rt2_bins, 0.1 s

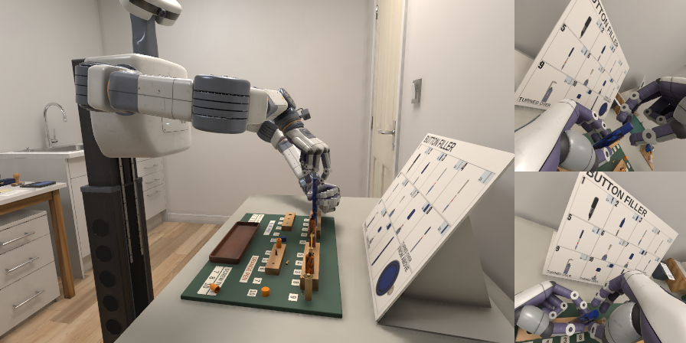R 542 -48 952, 0 0 -100, 86 -51 0, 19, tips 14 30 124, 24 64 126, 6 63 125, -10 41 61, -22 40 54. L 546 -42 898, -39 -92 0, -92 39 1, 9, tips 16 -35 124, 24 -58 125, 6 -59 125, -10 -43 56, -22 -42 51. Base. Camera 570 -825 1121, -22 96 -18, 97 22 -3

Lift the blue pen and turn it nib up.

0 128 128 128 128 128 155 206 129 129 128 128 128 128 128 128 128 128 128 129 128 127 129 128 128 128 128 128 128 255 128 128 128 128 128 128 128 128 128 128 128 128 128 128 128 128 128 128
